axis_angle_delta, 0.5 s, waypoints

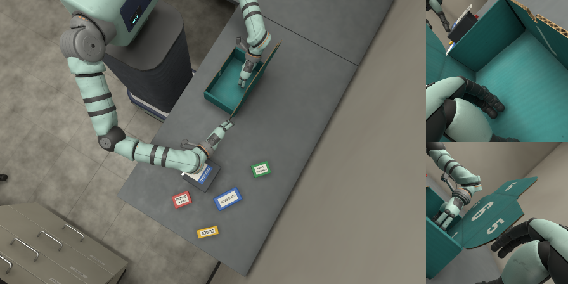R 545 -196 920, 17 59 -79, 23 75 62, 45, tips 12 11 105, 18 68 106, 4 68 105. L 496 57 815, 0 -1 -100, -21 98 -1, 38, tips 12 -13 105, 18 -63 106, 3 -64 105. Base. Camera 612 -402 1888, -8 14 -99, 87 50 0

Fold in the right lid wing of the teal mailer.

right position: -5.4 6.0 -0.1; rotation: -0.13 0.04 -0.99 11.5; gripper: 4.5; thumb: 0.0 0.0 0.0; index: 0.0 0.0 0.0; middle: 0.0 0.0 0.0
left position: 0.0 0.1 -1.4; rotation: -0.99 -0.04 0.17 0.5; gripper: 2.3; thumb: 0.2 -0.6 0.0; index: -0.1 -0.1 0.0; middle: 0.0 -0.1 0.0
base: 0.0 0.0 0.0
